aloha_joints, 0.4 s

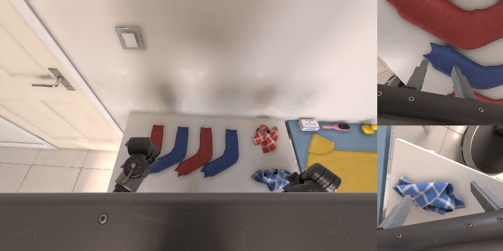R joints -13 -11 41 117 4 -100 -77, 235 -422 862, 0 0 -100, -51 86 0, 110. L joints -4 6 -26 103 27 -97 46, 356 179 832, 0 0 -100, 72 -69 0, 45. Torso joints 930. Base. Head 0 60. Camera 117 0 1609, 50 0 -87, 0 -100 0
[-0.075, 0.100, -0.462, 1.793, 0.475, -1.692, 0.804, 0.41, -0.229, -0.186, 0.714, 2.050, 0.070, -1.754, -1.339, 1.00, 0.930, 0.000, 0.000, 0.000, 0.000, 1.046]

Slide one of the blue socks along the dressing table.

[-0.080, 0.076, -0.433, 1.746, 0.464, -1.647, 0.766, 0.41, -0.229, -0.186, 0.714, 2.049, 0.071, -1.754, -1.339, 1.00, 0.930, 0.000, 0.000, 0.000, 0.000, 1.046]
